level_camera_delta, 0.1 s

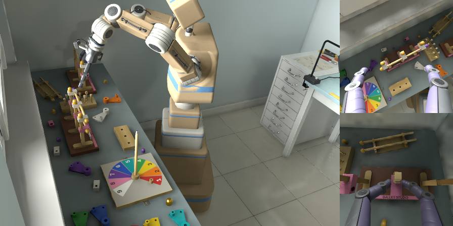R -468 914 1723, -48 85 -22, -41 0 91, 17, tips 0 -17 144, 0 16 145. L -308 689 1188, -37 93 0, -1 0 100, 126, tips 0 75 146, 0 -74 147. Base. Camera 1051, 5 58 81, 100 -9 0

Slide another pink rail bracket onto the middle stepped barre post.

R500507500500500500486t500529484i500455469 L500500500500500500500 B500500500
